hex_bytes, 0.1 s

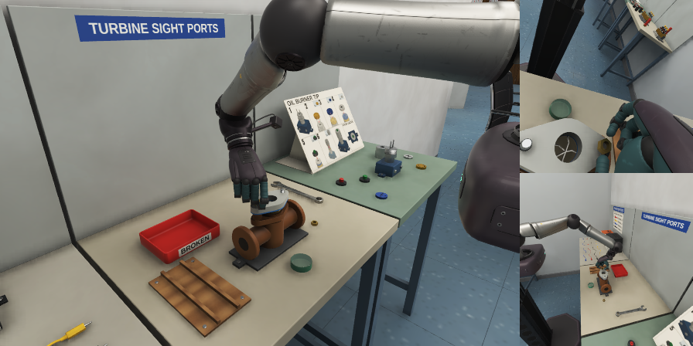R -15 369 655, 0 100 0, 34 0 -94, 15, tips 18 25 107, 18 68 108, 6 44 69, -10 40 62, -22 40 56. Base. Camera 505, -1 40 92, 100 1 0

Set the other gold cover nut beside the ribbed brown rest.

7FB7FA7FF800804A80D8D8008008008008008008008008008008008007F880480E800800800
